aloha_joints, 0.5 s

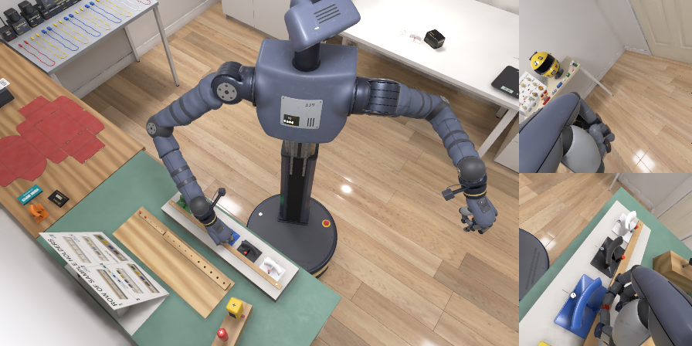R joints 12 56 -57 100 58 -40 -26, 342 -254 83, -13 -17 -98, 47 85 -21, 0, tips 18 35 106, 19 56 108, 7 43 68, -10 41 61, -21 40 55. L joints -44 42 52 125 40 -75 35, 301 565 343, 1 0 -100, -75 -67 0, 0, tips 21 -44 80, 18 -47 124, 6 -44 74, -10 -40 66, -22 -38 60. Torso joints 941. Base. Camera 897 37 1444, -53 -12 -84, -17 98 -3
[-0.771, 0.730, 0.916, 2.177, 0.698, -1.304, 0.619, 0.00, 0.021, -0.044, 0.080, 0.018, -0.047, 0.124, 0.006, -0.044, 0.074, -0.010, -0.040, 0.066, -0.022, -0.038, 0.060, 0.218, 0.978, -0.992, 1.742, 1.017, -0.702, -0.461, 0.00, 0.018, 0.035, 0.106, 0.019, 0.056, 0.108, 0.007, 0.043, 0.068, -0.010, 0.041, 0.061, -0.021, 0.040, 0.055, 0.941, 0.000, 0.000, 0.000]

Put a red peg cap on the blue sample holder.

[-0.771, 0.730, 0.916, 2.177, 0.698, -1.304, 0.619, 0.00, 0.022, -0.044, 0.080, 0.017, -0.049, 0.125, 0.006, -0.043, 0.074, -0.010, -0.040, 0.067, -0.023, -0.039, 0.060, 0.217, 0.947, -0.998, 1.711, 0.981, -0.701, -0.453, 0.00, 0.018, 0.037, 0.106, 0.019, 0.054, 0.107, 0.007, 0.043, 0.069, -0.010, 0.041, 0.061, -0.021, 0.040, 0.055, 0.941, 0.000, 0.000, 0.000]
